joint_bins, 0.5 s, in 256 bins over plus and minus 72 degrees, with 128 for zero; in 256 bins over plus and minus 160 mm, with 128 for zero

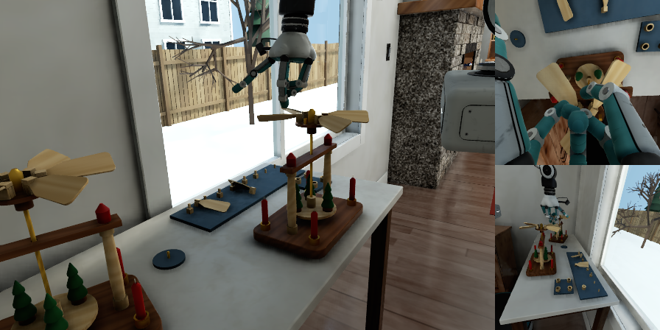R joints 12 9 125 12 44 140, 477 -50 307, 6 13 -99, -94 -33 -10, 90, tips 0 -124 123, 19 -6 147, -8 -10 124, 13 -17 93, -19 -6 147. Torso joints 744. Base. Camera 178 709 423, 46 -83 -31, -88 -47 -5

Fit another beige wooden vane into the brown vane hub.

139 168 91 145 131 130 144 128 128 128 128 128 128 128 128 128 128 128 128 128 128 128 128 128 128 128
